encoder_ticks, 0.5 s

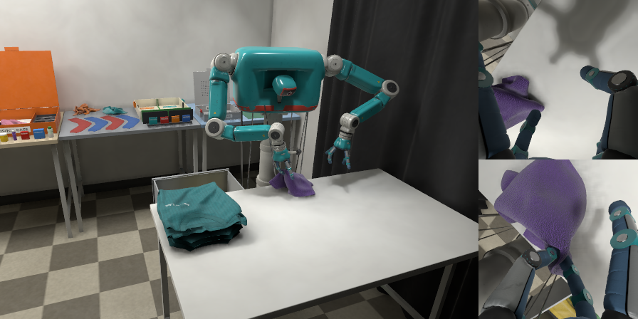R joints 23 12 -57 100 35 -86 144, 279 2 912, -6 28 -96, 21 -94 -28, 1, tips 0 -6 125, 76 0 122, 0 8 126, -76 0 122. L joints 18 70 -66 130 45 -59 -10, 228 288 930, 4 -18 -98, -21 96 -18, 69, tips 0 42 123, 96 0 108, 0 -41 123, -92 0 112. Torso joints 656. Base. Camera 1773 -472 1615, -91 15 -39, 15 99 3
2307,2188,1398,3181,2452,1068,3683,1,0,-6,125,76,0,122,0,8,126,-76,0,122,2258,2849,1293,3526,2558,1372,1932,69,0,42,123,96,0,108,0,-41,123,-92,0,112,656,0,0,2048

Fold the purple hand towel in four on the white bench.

2277,2251,1414,3189,2485,1130,3636,0,0,22,103,76,0,122,0,-31,91,-77,0,122,2258,2849,1293,3526,2558,1372,1931,70,0,41,123,96,0,109,0,-41,123,-96,0,108,656,0,0,2048
